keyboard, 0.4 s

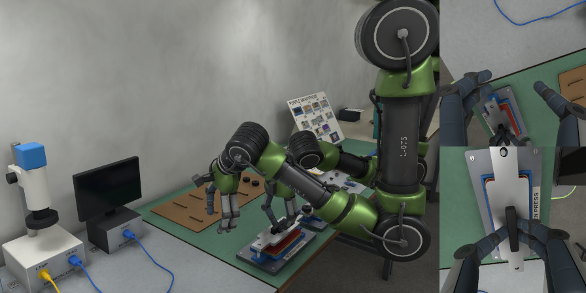R 160 493 857, 2 100 -4, 76 -4 -65, 8, tips 0 -13 145, 12 12 146, -12 12 147. L -10 427 771, -15 99 5, -44 -11 89, 62, tips 0 41 146, 12 -39 146, -12 -39 147. Base. Camera 569, 0 30 95, 100 1 0

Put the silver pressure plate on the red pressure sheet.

R> f13 w1 x8
